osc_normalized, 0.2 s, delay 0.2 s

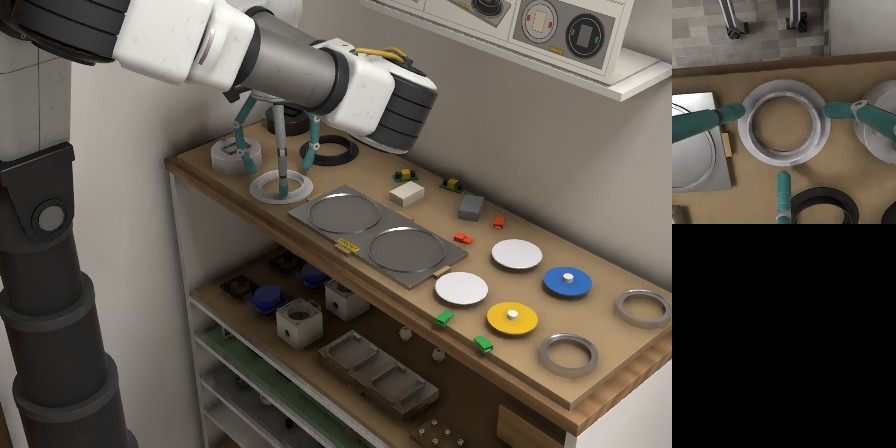R 457 69 904, 0 0 -100, 57 82 0, 87, tips 0 -50 200, 44 25 199, -43 25 199. Base. Camera -375 -1000 1688, 56 63 -55, 74 -67 -2

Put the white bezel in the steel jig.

[0.003, -0.003, -0.010, 0.000, 0.000, 0.000, 0.00, 0.000, 0.000, 0.000, 0.000, 0.000, 0.000, 0.000, 0.000, 0.000, 0.000, 0.000, 0.000]
